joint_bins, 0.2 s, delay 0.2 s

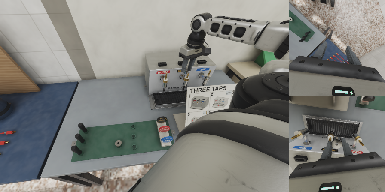R joints 74 95 -78 92 92 -87 12, 333 -554 1006, 0 1 -100, 26 97 1, 31. L joints 113 79 -85 121 109 -111 46, 320 329 1159, 1 0 -100, 0 100 0, 61. Torso joints 472. Base. Head -42 47. Camera 99 -53 1344, 51 -45 -73, -66 -75 0

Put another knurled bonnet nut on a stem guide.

128 129 128 127 128 129 126 0 128 128 128 128 128 128 128 141 128 128 128 128 128 128
